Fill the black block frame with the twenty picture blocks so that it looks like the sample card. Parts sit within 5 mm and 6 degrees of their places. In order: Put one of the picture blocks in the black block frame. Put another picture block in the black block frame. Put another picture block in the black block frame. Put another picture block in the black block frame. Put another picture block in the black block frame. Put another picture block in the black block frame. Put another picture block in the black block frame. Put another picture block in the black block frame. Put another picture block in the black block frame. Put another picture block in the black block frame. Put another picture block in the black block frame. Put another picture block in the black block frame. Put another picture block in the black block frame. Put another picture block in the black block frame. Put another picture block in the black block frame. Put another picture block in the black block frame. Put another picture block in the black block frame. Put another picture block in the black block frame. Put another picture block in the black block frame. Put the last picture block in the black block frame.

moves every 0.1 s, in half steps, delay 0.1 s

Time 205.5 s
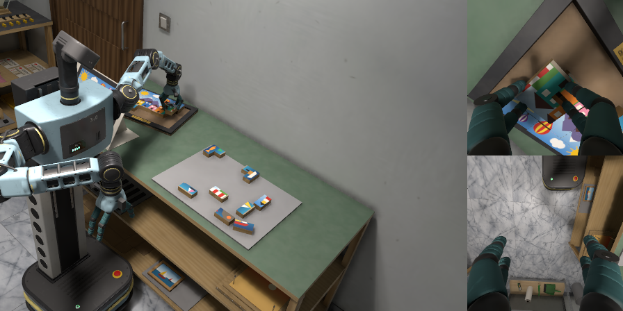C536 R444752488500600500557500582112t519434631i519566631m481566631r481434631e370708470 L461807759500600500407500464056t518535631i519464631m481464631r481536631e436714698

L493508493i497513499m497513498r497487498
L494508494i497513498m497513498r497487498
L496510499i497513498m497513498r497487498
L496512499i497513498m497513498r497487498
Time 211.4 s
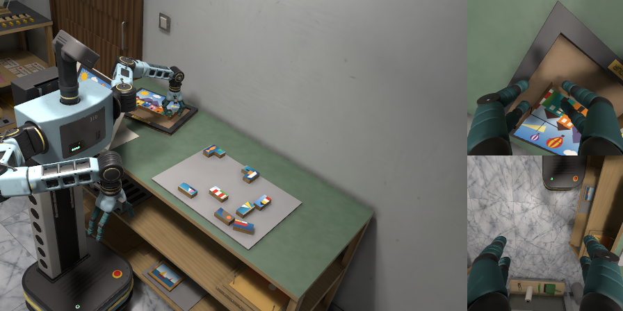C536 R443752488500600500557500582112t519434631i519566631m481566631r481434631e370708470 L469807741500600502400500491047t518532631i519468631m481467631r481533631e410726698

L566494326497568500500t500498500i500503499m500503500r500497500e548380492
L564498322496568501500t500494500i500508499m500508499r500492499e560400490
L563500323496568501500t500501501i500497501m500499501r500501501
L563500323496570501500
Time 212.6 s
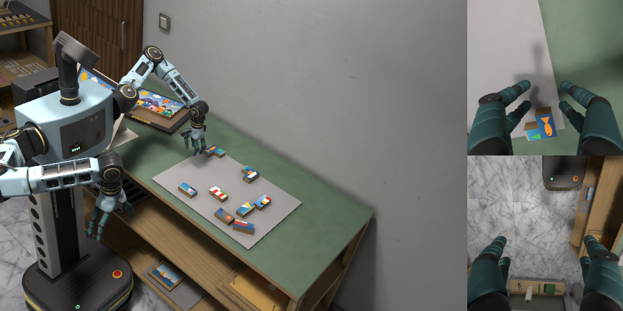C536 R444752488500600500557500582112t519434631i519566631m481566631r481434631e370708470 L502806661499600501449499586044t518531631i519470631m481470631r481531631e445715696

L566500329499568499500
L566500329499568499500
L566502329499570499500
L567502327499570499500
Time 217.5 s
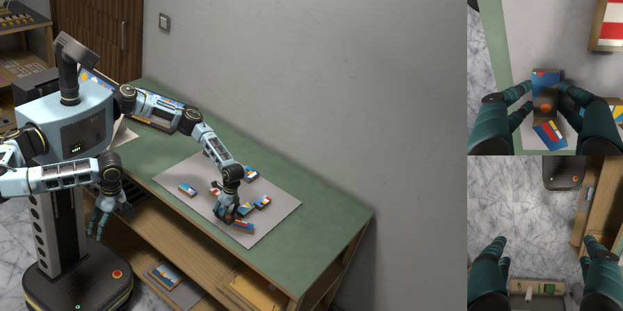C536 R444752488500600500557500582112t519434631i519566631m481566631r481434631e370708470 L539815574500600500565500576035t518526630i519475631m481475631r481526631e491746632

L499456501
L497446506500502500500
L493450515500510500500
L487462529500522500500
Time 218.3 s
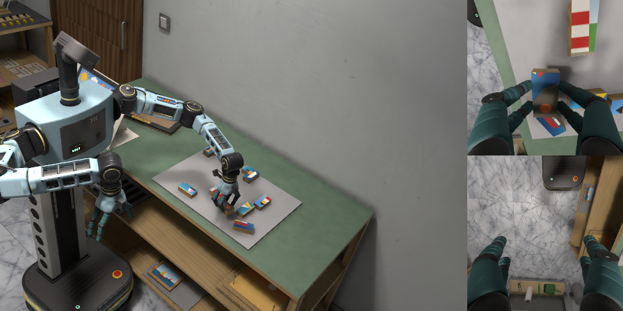C536 R444752487500600500557500582112t519434631i519566631m481566631r481434631e370708470 L535805584501600500584500555035t518526630i519475631m481475631r481526631e490741647

L449492626501600501500
L448494631501604501500
L449496632501606501500
L448498633501606501500
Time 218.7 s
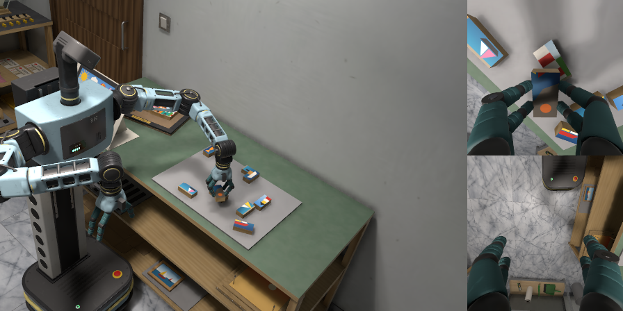C536 R444752488500600500557500582112t519434631i519566631m481566631r481434631e370708470 L528804602501600500599499510035t518526630i519475631m481475631r481526631e483737666

L446498632501606501500
L446498632501606501500
L446498632501606501500
L448500633501606501500
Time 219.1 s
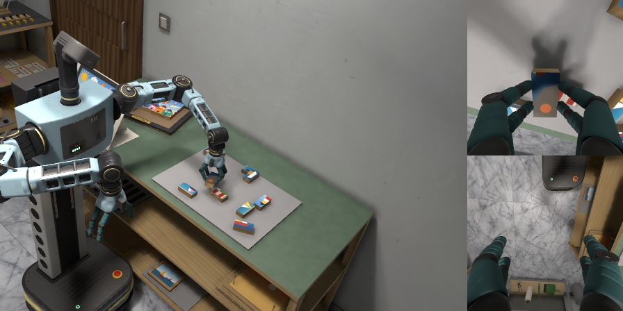C536 R444752488500600500557500582112t519434631i519566631m481566631r481434631e370708470 L521804622501600500589499455035t518526630i519475631m481475631r481526631e471730682

L449500632501606501500
L448500631501606501500e411454558
L448500631501606501500e407454550
L448500631501606501500e406456543
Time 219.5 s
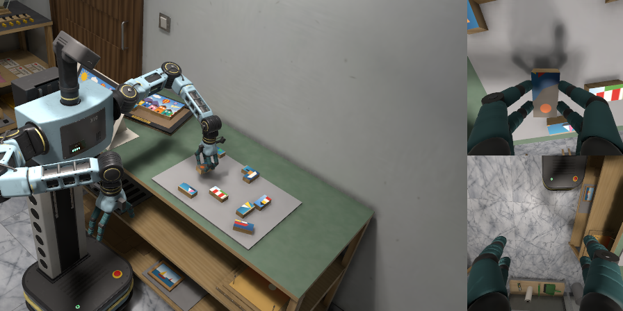C536 R444752488500600500557500582112t519434631i519566631m481566631r481434631e370708470 L512804645500600500544500410035t518526630i519475631m481475631r481526631e457722692

L448502631501604501500e409460535
L448502628500604500500
L452504618500596500500
L457504605500584500500
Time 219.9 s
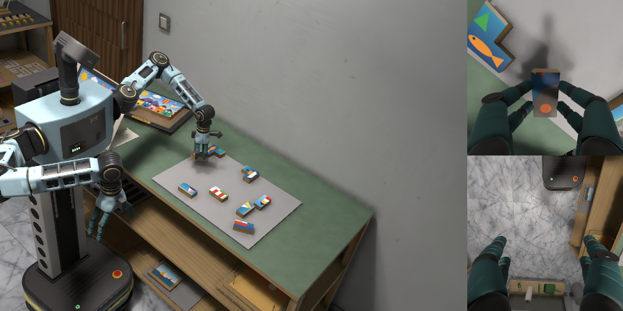C536 R444752488500600500557500582112t519434631i519566631m481566631r481434631e370708470 L505805663500600500497500400035t518526630i519475631m481475631r481526631e443716697

L467506581501566501500
L476504556501546501500
L485504534501528501500
hold
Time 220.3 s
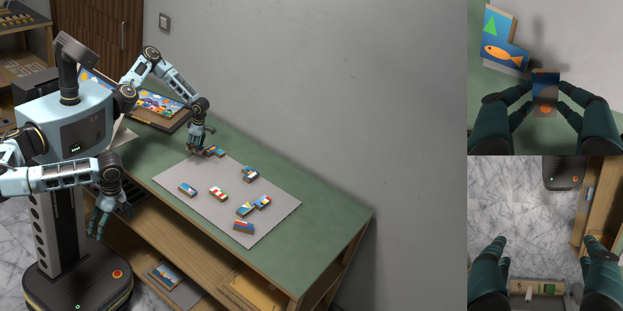C536 R444752488500600500557500582112t519434631i519566631m481566631r481434631e370708470 L500806675500600500462500407035t518526630i519475631m481475631r481526631e437713697

hold
hold
hold
hold
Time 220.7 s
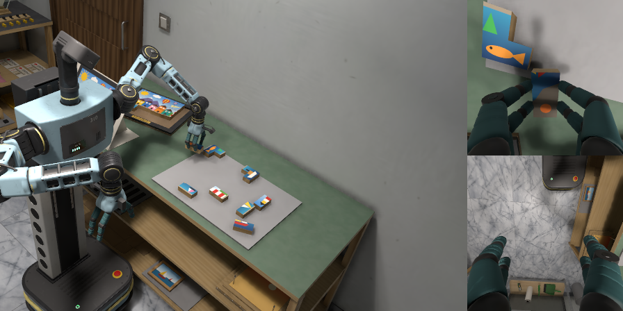C536 R444752488500600500557500582112t519434631i519566631m481566631r481434631e370708470 L500806677499600500459500409035t518526630i519475631m481475631r481526631e437713697

hold
hold
L497498497
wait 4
B496500500
B488501500
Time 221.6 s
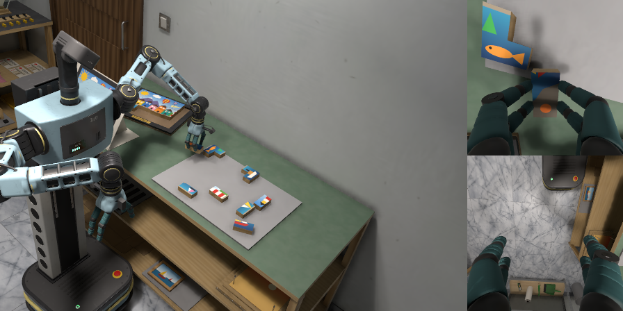C536 R444752488500600500557500582112t519434631i519566631m481566631r481434631e369708470 L499806676499600500459500409035t518526630i519475631m481475631r481526631e436713698

B479502500
B471502500
B463502500
B455503500
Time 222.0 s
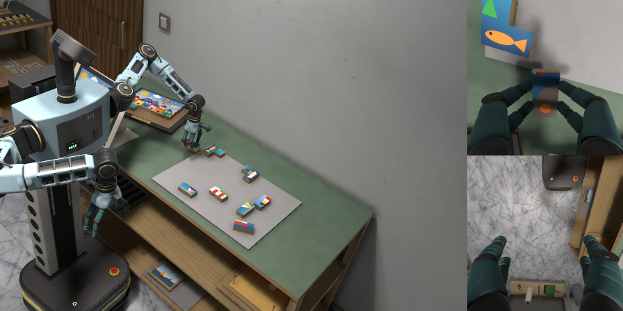C536 R436752494500600500557500582112t519434631i519566631m481566631r481434631e360708477 L492806682499600500459500409035t518526630i519475631m481475631r481526631e427713705

B448504500
B442504500
L497498500 B437504500
B433504500
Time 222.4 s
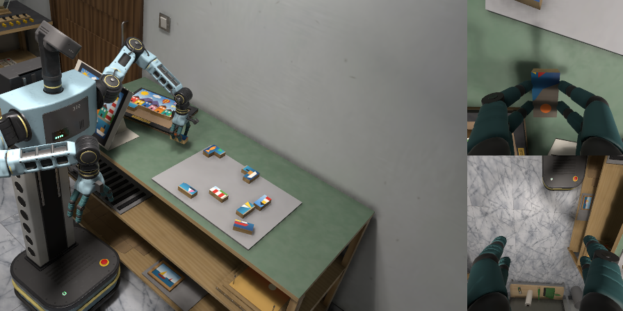C536 R419752508500600500557500582112t519434631i519566631m481566631r481434631e342708492 L475806697499600500459500409035t518526630i519475631m481475631r481526631e409713720

B430505500
B428505501
B427505501
B427505500
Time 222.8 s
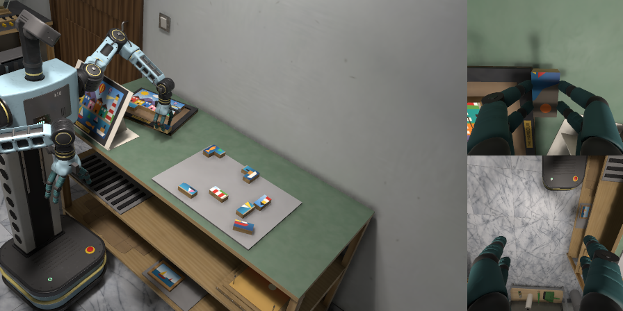C536 R396752527500600500557500582112t519434631i519566631m481566631r481434631e319708511 L451806715499600500459500409035t518526630i519475631m481475631r481526631e385713739

B429505500
B431504500
L499498499 B434504500
B438504500
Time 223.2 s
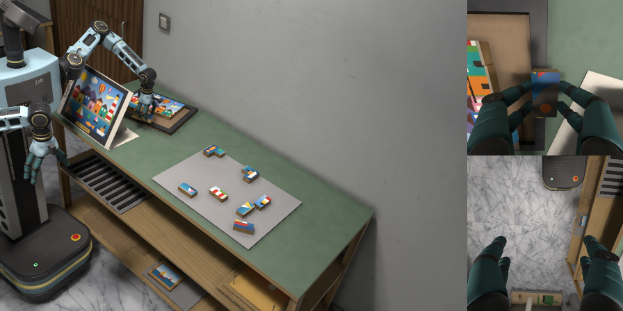C536 R372752545500600500557500582112t519434631i519566631m481566631r481434631e296708529 L428806734499600500459500409035t518526630i519475631m481475631r481526631e363713757

B444504500
B450503500
B457503500
B464503500
